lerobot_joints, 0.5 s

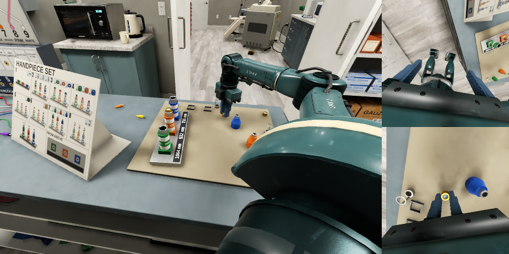R joints 66 79 -68 66 -94 87 -83, 412 -621 41, 1 0 -100, -93 35 -1, 19. L joints 150 10 -109 80 -32 98 -117, 352 7 401, 0 0 -100, 0 -100 0, 110. Torso joints 374. Base. Head -47 38. Camera 88 -63 454, 54 -58 -62, -73 -68 0
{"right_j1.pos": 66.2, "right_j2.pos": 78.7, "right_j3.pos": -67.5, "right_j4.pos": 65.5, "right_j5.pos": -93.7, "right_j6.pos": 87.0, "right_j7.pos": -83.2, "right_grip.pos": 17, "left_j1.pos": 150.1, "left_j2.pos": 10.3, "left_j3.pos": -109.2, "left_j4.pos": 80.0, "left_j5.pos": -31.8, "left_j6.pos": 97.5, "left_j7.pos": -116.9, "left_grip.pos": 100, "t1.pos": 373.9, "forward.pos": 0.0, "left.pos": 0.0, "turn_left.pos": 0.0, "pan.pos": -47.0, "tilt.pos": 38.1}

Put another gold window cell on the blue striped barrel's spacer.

{"right_j1.pos": 77.1, "right_j2.pos": 69.8, "right_j3.pos": -68.3, "right_j4.pos": 67.1, "right_j5.pos": -97.9, "right_j6.pos": 96.7, "right_j7.pos": -74.8, "right_grip.pos": 12, "left_j1.pos": 150.1, "left_j2.pos": 10.3, "left_j3.pos": -109.2, "left_j4.pos": 80.2, "left_j5.pos": -31.8, "left_j6.pos": 97.4, "left_j7.pos": -116.8, "left_grip.pos": 100, "t1.pos": 374.8, "forward.pos": 0.1, "left.pos": 0.0, "turn_left.pos": 0.0, "pan.pos": -46.9, "tilt.pos": 38.0}
